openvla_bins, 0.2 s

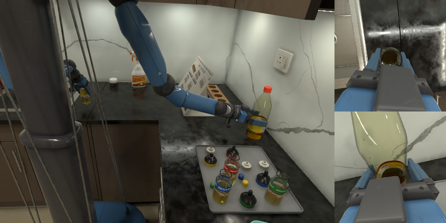R 466 35 1029, 97 22 11, -1 48 -88, 94. L -516 -123 1283, 6 53 85, 98 13 -14, 53. Base. Camera 616, 5 -88 -48

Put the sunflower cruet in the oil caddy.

102 126 127 128 128 128 255 125 109 123 128 126 127 129 128 128 128
